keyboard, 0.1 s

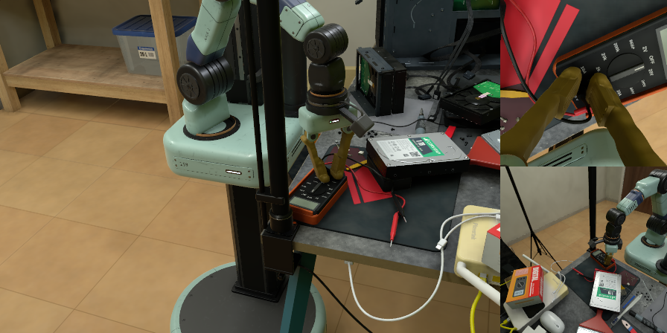R 96 501 775, 1 100 -6, -95 0 -30, 8. Camera 541, -4 53 85, 100 8 0

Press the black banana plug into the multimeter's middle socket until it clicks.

-
